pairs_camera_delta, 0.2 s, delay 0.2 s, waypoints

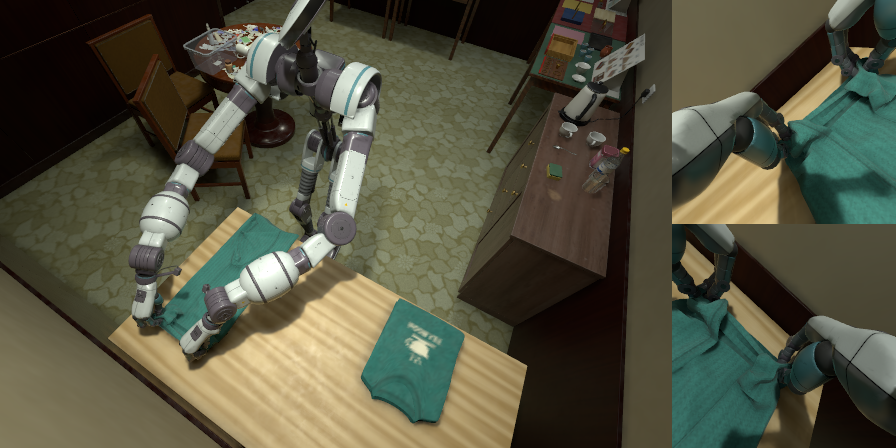R -653 338 1139, -7 59 80, -26 77 -59, 0, tips 21 54 150, 33 71 153, 6 71 153. L -466 428 1088, -6 59 81, 70 -55 45, 0, tips 20 -56 150, 37 -67 154, 6 -70 153. Base. Camera 2012, 5 -56 -83

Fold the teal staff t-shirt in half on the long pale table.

R: position x=+19 y=-43 z=-10 rotation rx=-3.5 ry=-0.6 rz=+0.1 grip=+1 thumb thumb_x=+5 thumb_y=+28 thumb_z=-14 index index_x=-4 index_y=-22 index_z=-10 middle middle_x=+1 middle_y=-10 middle_z=-4 | L: position x=+18 y=-43 z=-11 rotation rx=-2.2 ry=-2.1 rz=+1.1 thumb thumb_x=+6 thumb_y=-28 thumb_z=-15 index index_x=-8 index_y=+20 index_z=-10 middle middle_x=+1 middle_y=+11 middle_z=-5 | base forward=+0 left=+0 turn_left=+0.0
